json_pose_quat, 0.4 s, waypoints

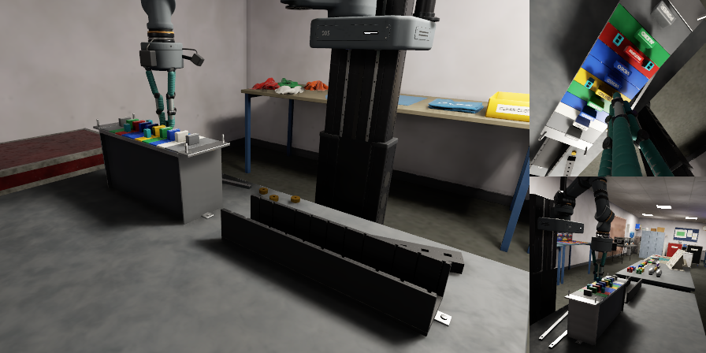R 517 -282 213, 0 0 -100, -18 -98 0, 14. Base. Camera 1069 476 408, -74 -57 -36, -62 79 2
{"arm": {"position": [0.517, -0.282, 0.213], "rotation": [0.001, -0.996, 0.093, 0.001], "gripper": 0.014}, "base": [0.000, 0.000, 0.000]}

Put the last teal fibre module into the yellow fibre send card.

{"arm": {"position": [0.518, -0.281, 0.206], "rotation": [0.001, -0.996, 0.092, 0.004], "gripper": 0.005}}
